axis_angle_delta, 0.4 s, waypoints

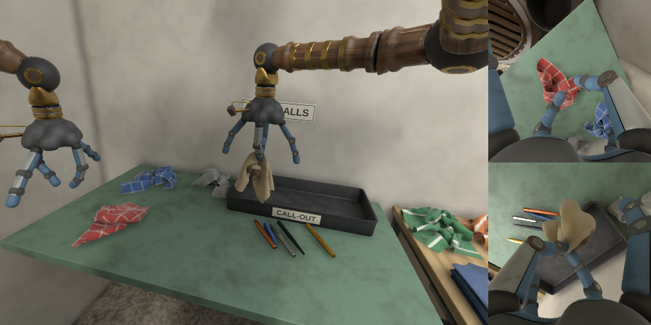R 683 -68 230, 0 0 -100, 100 1 0, 0, tips 0 -14 175, 115 0 177, 0 4 171, -115 0 177. L 427 437 158, 0 0 -100, -18 98 0, 29, tips 0 25 179, 146 0 157, 0 -24 179, -146 0 157. Base. Camera -42 -196 485, 90 22 -36, 26 -96 6

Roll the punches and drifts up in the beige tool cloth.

right position: -2.7 5.1 -0.3; rotation: 0.78 0.53 0.32 0.1; thumb: 0.0 1.8 -1.3; index: 0.1 0.0 0.0; middle: 0.0 -2.2 -1.8; ring: 0.0 0.0 0.0
left position: 0.0 0.0 0.0; gripper: 2.9; thumb: 0.0 0.0 0.0; index: 0.0 0.0 0.0; middle: 0.0 0.0 0.0; ring: -0.1 0.0 -0.1
base: 0.0 0.0 0.0
